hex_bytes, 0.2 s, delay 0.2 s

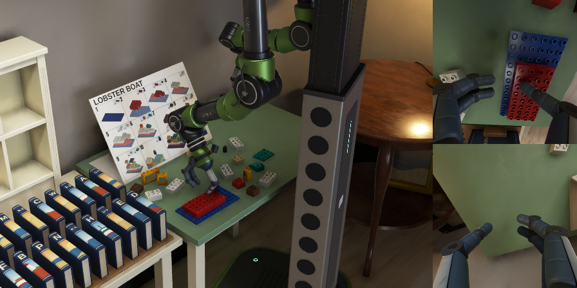R 119 1092 2244, 0 100 0, -85 0 -53, 42, tips 0 -30 146, 12 29 147, -12 29 147. L -42 1192 1715, 1 100 -1, 73 -1 -69, 38, tips 0 33 135, 12 -23 131, -12 -23 131. Base. Camera 1967, 0 51 86, 100 -1 0

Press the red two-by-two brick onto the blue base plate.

8087FE7FC800800800AA78008008008008008008008008008018047FF800800800C218007AD7CC800800800800800800800800800
